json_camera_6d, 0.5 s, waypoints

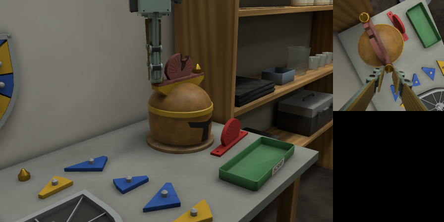R -34 -110 910, 3 95 32, 20 30 -93, 26. Camera 420, -3 -95 -32
{"arm": {"position": [-0.034, -0.110, 0.910], "rotation": [0.979, -0.090, 0.185, 0.204, 0.303, -0.931], "gripper": 0.026}}

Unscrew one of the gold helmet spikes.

{"arm": {"position": [-0.029, -0.108, 0.903], "rotation": [0.527, -0.283, 0.802, 0.850, 0.145, -0.507], "gripper": 0.014}}
